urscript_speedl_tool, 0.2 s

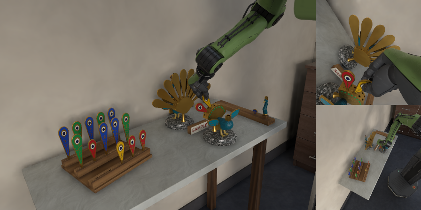R 160 338 919, 41 86 31, -57 -3 82, 0, tips 15 38 124, 24 53 126, 7 53 125, -10 37 62. Base. Camera 1317, -2 37 93, 100 6 0

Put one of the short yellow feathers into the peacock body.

speedl(in_tool([0.001, -0.002, -0.001, 0.00, 0.00, 0.00]), a=5)
rq_move(255)
set_thumb([-0.001, -0.039, 0.014])
set_index([0.004, 0.017, 0.008])
set_middle([0.005, 0.016, 0.012])
set_ring([0.000, 0.000, 0.000])
set_base([0.000, 0.000, 0.00])
